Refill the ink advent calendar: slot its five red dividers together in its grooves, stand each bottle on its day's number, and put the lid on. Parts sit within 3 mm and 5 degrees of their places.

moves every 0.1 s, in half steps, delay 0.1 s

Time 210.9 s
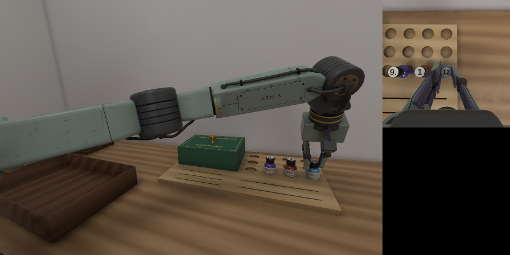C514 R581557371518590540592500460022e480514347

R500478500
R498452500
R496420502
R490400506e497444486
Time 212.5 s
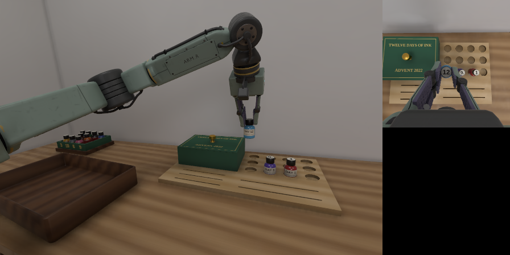C514 R542529390518590540591500460022e446502380

R492500506
R457500522
R418500540e418504540
R395500553e390486543
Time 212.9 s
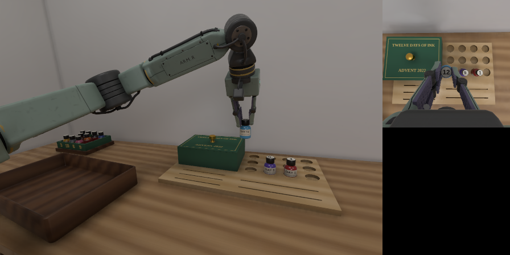C514 R534529394518590541591500460022e438503384

R391498553e386482535
R393500551e391498529
R395500551e395510523
R393500553e395512517
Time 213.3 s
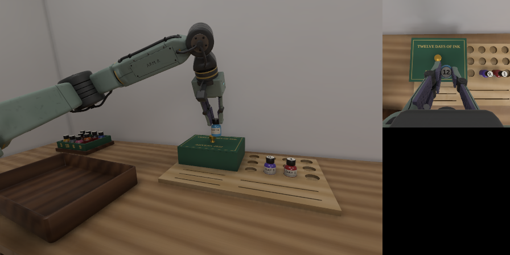C514 R512529405518589541591500459022e415502390

R393500551e397516511
R396500549e400512503
R393500551
R393498551
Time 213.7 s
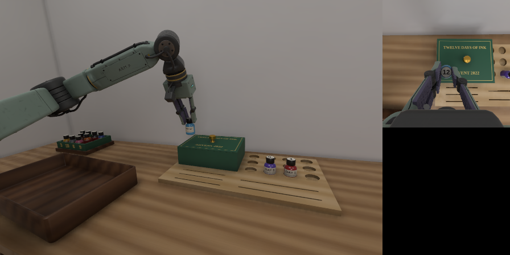C514 R490529416518590541591500459022e394505392

R393500551
R395500551e411518484
R395500551e411514478
R395498551500498500500e417512474
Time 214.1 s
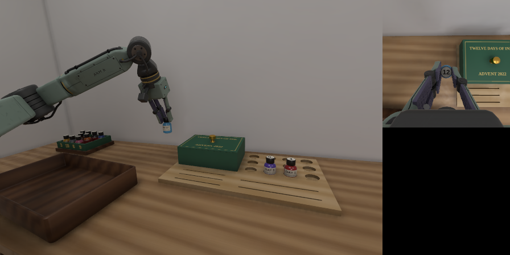C514 R468529427518590540591500459022e375509388

R395500551e427520475
R395500551e433518473
R395500551e437516471
R393500551e441512469
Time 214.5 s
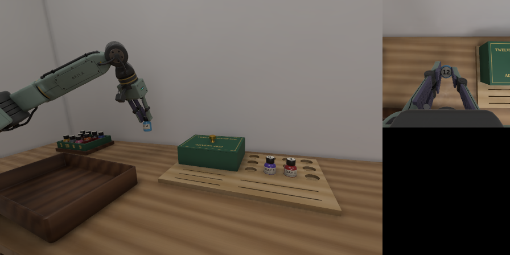C514 R446529437518590540592500460022e359513383

R396500549e443514467
R395500551e451512470
R393500551e457512472
R395500551e461510472
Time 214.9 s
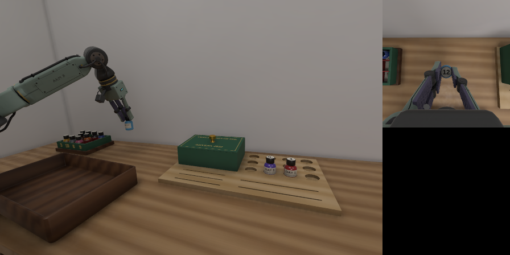C514 R424529448518590540592499460022e349516376

R396500549
R395500551
R395498551e479498483
R393500551500498502500
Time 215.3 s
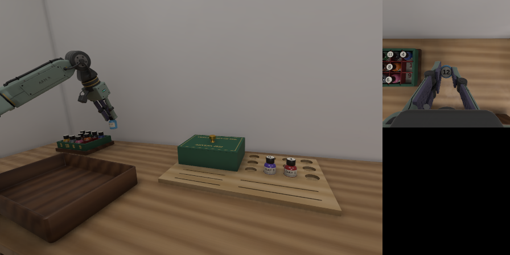C514 R403529459518590540592499460022e343518372

R396500549
R393500551
R395498551e496492494
R398498549e502484500
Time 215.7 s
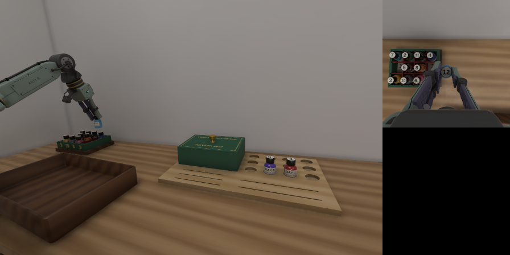C514 R381529469518590540592499460022e342517370

R395500551e510480506
R397502551
R397506551
R399510551
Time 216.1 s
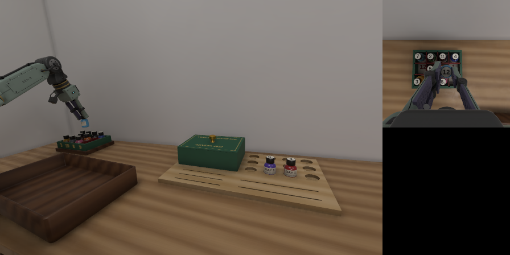C514 R359530479518590539592499460022e345512373

R406514548
R424522538
R445526529
R469522519
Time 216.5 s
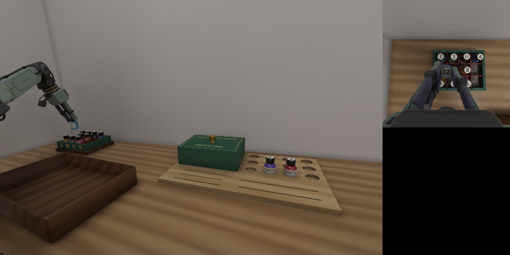C514 R343535487518590540592499460022e357506380

R488514509
R498508504
hold
hold
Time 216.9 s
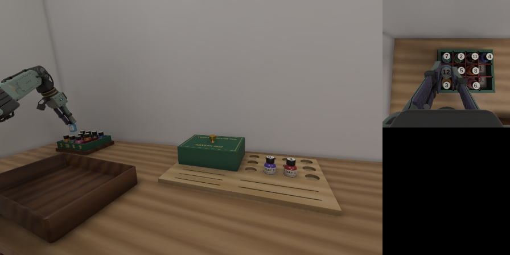C514 R341537488517590540592500461022e359506381

hold
R502522502
R502546502
R500568500
R500568500
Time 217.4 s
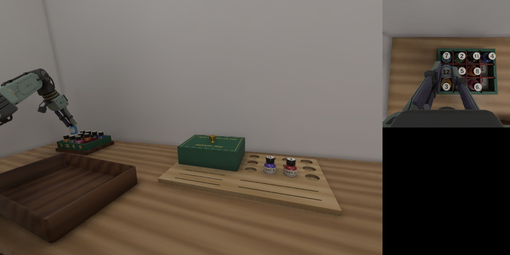C514 R342543489517590540592500461022e355513380

R500554498
R502532500
R500516500
R500508500500500500510
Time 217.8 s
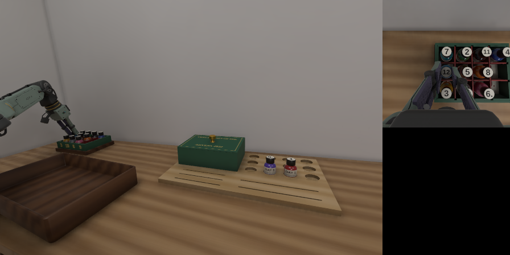C514 R342553489517590540592500461022e352519378

R500504500
hold
hold
hold
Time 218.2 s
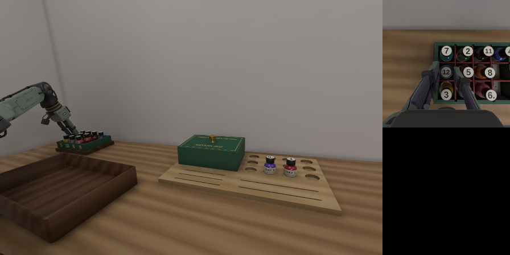C514 R342554489517590540592500461032e352519378

hold
R500472500
R504446496
R533432486e483476485
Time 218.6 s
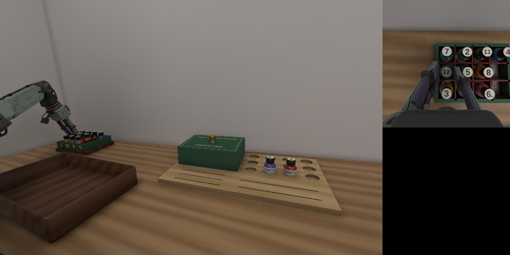C514 R342548488517590540592500461032e353516379

R561444471
R588466458
R600488451498500500500
R605500449e469530477
